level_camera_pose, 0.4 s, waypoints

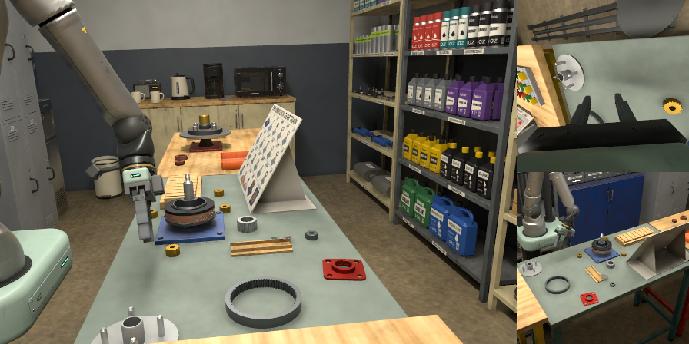R -229 325 750, 16 87 -47, -15 49 86, 44. Base. Camera 1247, -1 26 96, 100 3 0
R443581437516587453485549586044 B500500500

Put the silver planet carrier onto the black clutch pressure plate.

R446583406491598483502517598044
